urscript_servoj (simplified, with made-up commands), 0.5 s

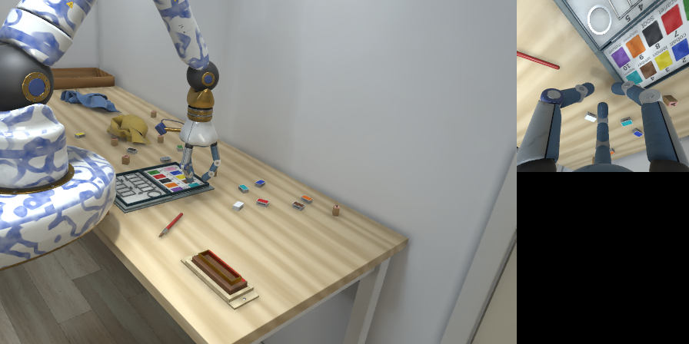R joints -19 34 -17 120 21 28 -38, 450 28 69, 0 0 -100, 92 39 0, 30, tips 0 -23 146, 20 12 147, -20 11 147. Torso joints 573. Base. Camera -120 -760 517, 65 65 -40, 74 -66 12
servoj([-0.3247, 0.6021, -0.2991, 2.0997, 0.3676, 0.4911, -0.6570])
rq_move(200)
set_thumb([0.000, -0.023, 0.146])
set_index([0.020, 0.012, 0.147])
set_middle([-0.020, 0.011, 0.147])
set_torso([0.573])
set_base([0.000, 0.000, 0.0000])

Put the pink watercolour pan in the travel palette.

servoj([-0.2601, 0.6474, -0.3339, 2.0135, 0.3950, 0.5443, -0.6103])
rq_move(175)
set_thumb([0.000, -0.030, 0.146])
set_index([0.026, 0.016, 0.147])
set_middle([-0.026, 0.015, 0.147])
set_base([0.000, 0.000, 0.0001])
